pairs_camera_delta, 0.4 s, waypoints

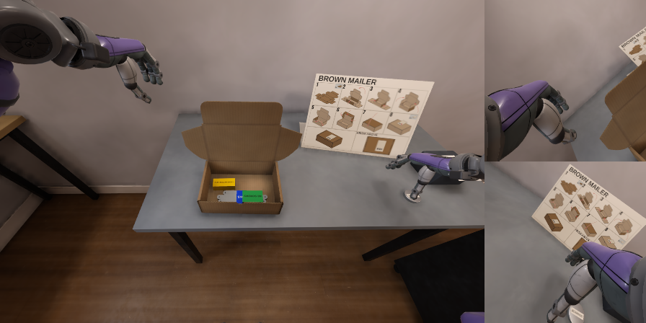R 512 59 554, -5 67 74, -4 -75 66, 96, tips 15 -10 124, 21 105 125, 4 104 125, -13 105 121. L -214 -173 407, 6 40 91, -20 90 -38, 42, tips 15 -18 124, 21 -75 126, 4 -76 126, -13 -76 122. Base. Head 0 49. Camera 1371, 0 -66 -75

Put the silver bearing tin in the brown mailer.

R: position x=+81 y=+11 z=+1 rotation rx=+0.0 ry=+1.2 rz=-1.9 thumb thumb_x=+0 thumb_y=+0 thumb_z=+0 index index_x=+0 index_y=+0 index_z=+0 ring ring_x=+0 ring_y=+0 ring_z=+0 | L: position x=+0 y=+0 z=+0 rotation rx=-0.6 ry=-0.2 rz=-0.1 thumb thumb_x=+0 thumb_y=+1 thumb_z=+0 middle middle_x=+0 middle_y=+0 middle_z=+0 | base forward=+0 left=+0 turn_left=+0.0
